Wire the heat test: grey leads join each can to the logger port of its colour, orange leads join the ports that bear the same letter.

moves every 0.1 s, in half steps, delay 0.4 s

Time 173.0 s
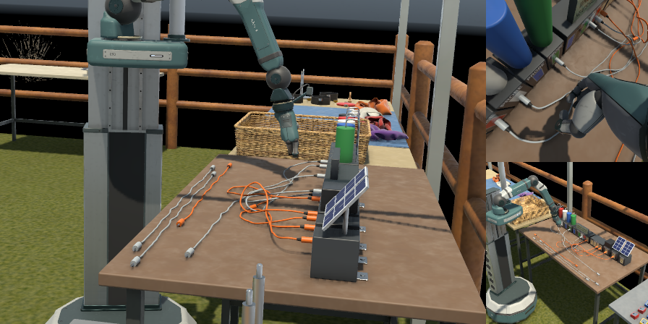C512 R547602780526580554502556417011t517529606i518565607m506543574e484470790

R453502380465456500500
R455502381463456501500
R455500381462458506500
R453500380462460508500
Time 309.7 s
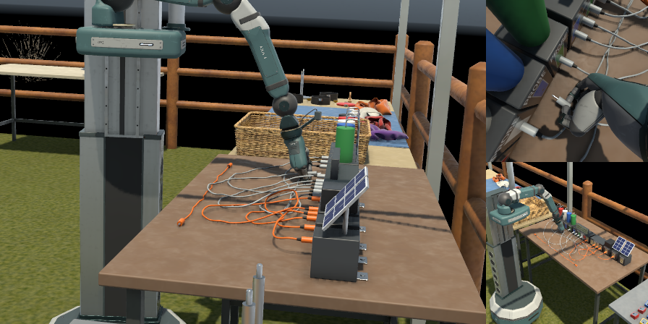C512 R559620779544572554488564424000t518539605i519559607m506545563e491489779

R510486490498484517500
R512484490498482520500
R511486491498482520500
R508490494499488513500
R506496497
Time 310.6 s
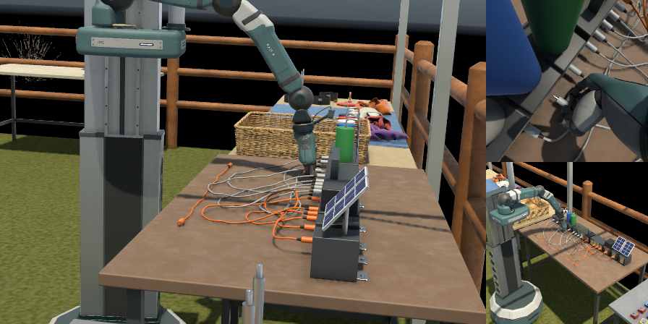C512 R561617777525578557490561421000t518539605i519559607m506545563e491492778

hold
hold
R504498498
R507498498
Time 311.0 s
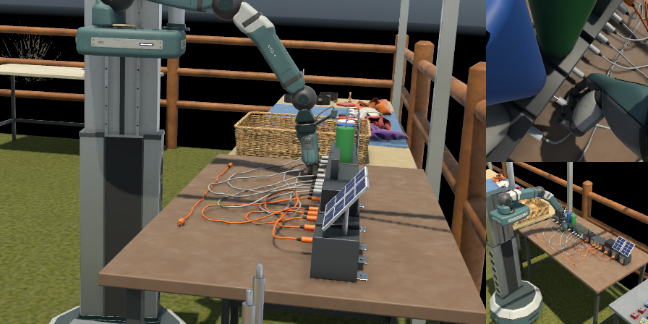C512 R563617777524578557490561421000t518539605i519559607m506545563e490494778

R510498501
R513496501
R514496499501502499500
R515496498500504497500
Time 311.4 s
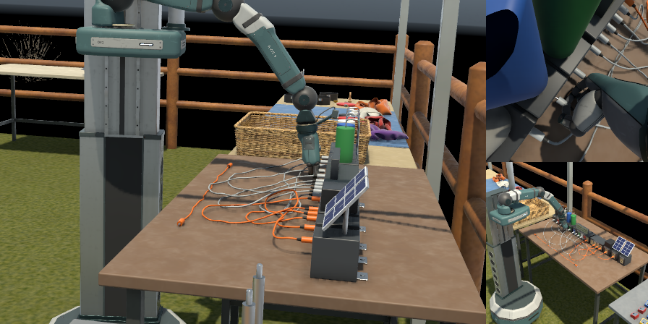C512 R564617777525578557490561421000t518539605i519559607m506545563e490494778

R517496499500504494500
R518496501500504492500
R518496501
R517496499500502494500
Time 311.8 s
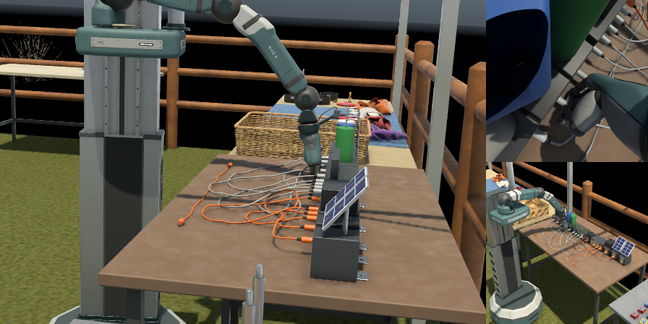C512 R565617776525578557489561421000t518539605i519559607m506545563e490496778

R517496499
hold
hold
R506498497500500500500t502512494i502488494
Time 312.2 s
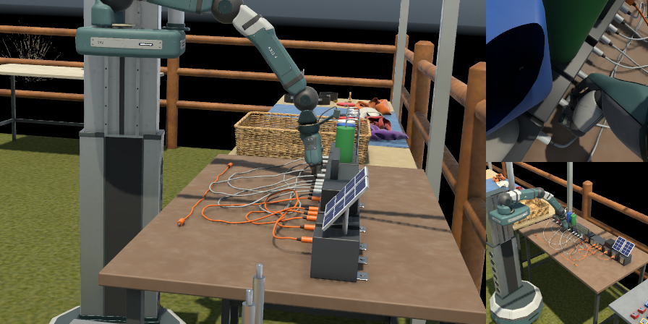C512 R567617776529577556489561422000t517539605i519560608m506545563e490496778

R496500496t501500500i500499500
R490502499500500500500t500498500i500502500
R487502502t500496501i500504500
R482500502t499493500i499506500m500499503
R477492504t500492500m500500506
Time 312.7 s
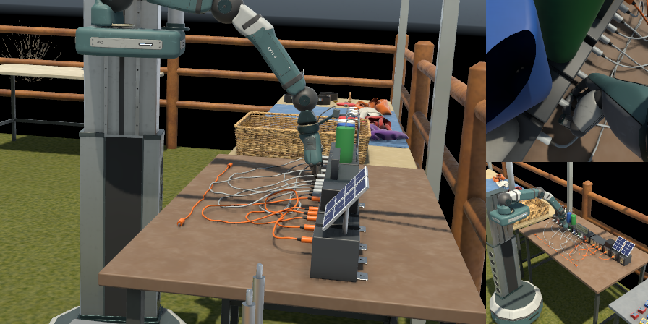C512 R567617776530577556489561422000t517539605i518559608m506545563e490495778

R477478501500502500500i499502500m500499507
R476464497500500500500t501498501m500500506
R469448493497490497500i500499500m500500505
R457442490494478495500
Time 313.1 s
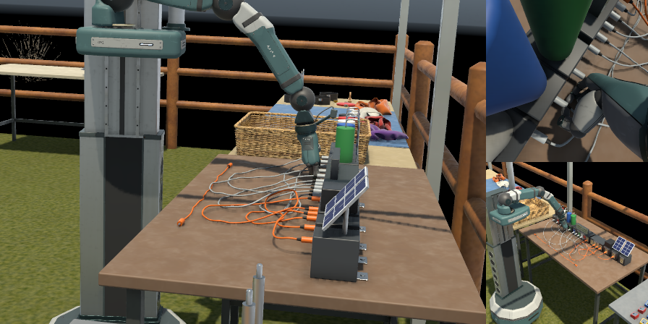C512 R564617776530577556489561422006t517534606i518564608m506544564e490493778

R445452492490462493500
R438470494485452489500m500500501
R438484494483448489500
R440492494481448491500
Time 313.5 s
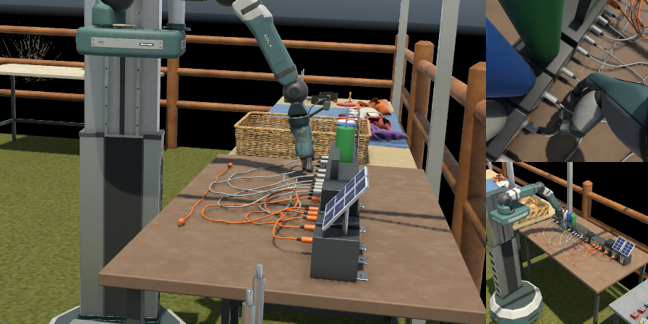C512 R558610775530577556491561421011t517528607i517566608m506544572e490481777

R443496494478446491500
R446498496478448491500
R449498496477448489500
R449498496476448491500
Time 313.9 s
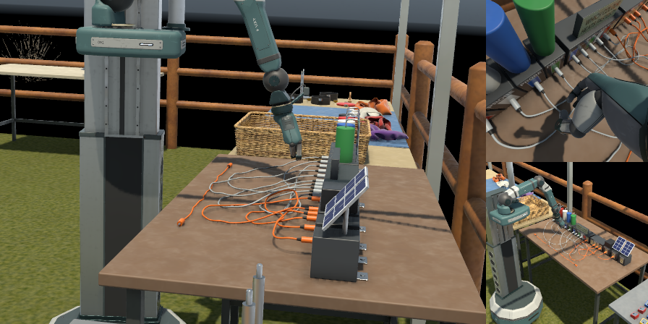C512 R545602773517581556522552418011t518529607i517565608m506544574e487467774

R448498498474450492500
R449498499474450492500
R448500500471452493500
R446500499470452494500
